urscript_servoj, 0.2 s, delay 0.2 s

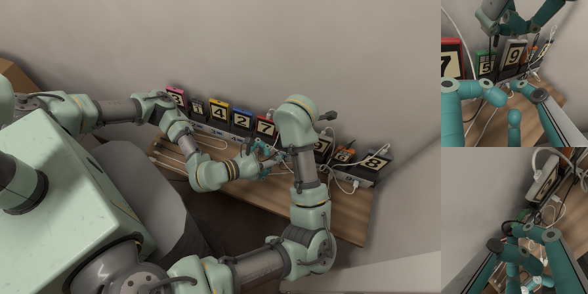R joints 56 23 -45 104 86 -122 -109, 594 -98 1027, 45 19 -87, -79 -37 -49, 13, tips 0 28 99, 8 1 141, -7 1 141. L joints 52 7 -96 109 8 -101 -104, 508 -123 978, 91 -32 -27, -3 -68 73, 10, tips 0 0 147, 16 -10 108, -17 -10 109. Torso joints 448. Base. Camera 169 -295 1705, 28 39 -88, 75 -66 -5
servoj([0.9746, 0.3930, -0.7883, 1.8122, 1.4932, -2.1229, -1.9111]) # right
rq_move(232) # right
set_thumb([0.000, 0.028, 0.099]) # right
set_index([0.008, 0.001, 0.141]) # right
set_middle([-0.007, 0.001, 0.141]) # right
servoj([0.9091, 0.1241, -1.6671, 1.9003, 0.1405, -1.7651, -1.8151]) # left
rq_move(237) # left
set_thumb([0.000, 0.000, 0.147]) # left
set_index([0.016, -0.010, 0.108]) # left
set_middle([-0.017, -0.010, 0.109]) # left
set_torso([0.448])
set_base([0.000, 0.000, 0.0000])

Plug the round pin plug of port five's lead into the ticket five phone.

servoj([0.9631, 0.3838, -0.7808, 1.7931, 1.4525, -2.0930, -1.9607]) # right
rq_move(254) # right
set_index([-0.002, 0.000, 0.136]) # right
set_middle([0.003, 0.000, 0.135]) # right
servoj([0.9082, 0.1231, -1.6688, 1.8983, 0.1348, -1.7639, -1.8128]) # left
set_thumb([0.000, -0.001, 0.146]) # left
set_index([0.016, -0.010, 0.109]) # left
set_middle([-0.017, -0.010, 0.108]) # left
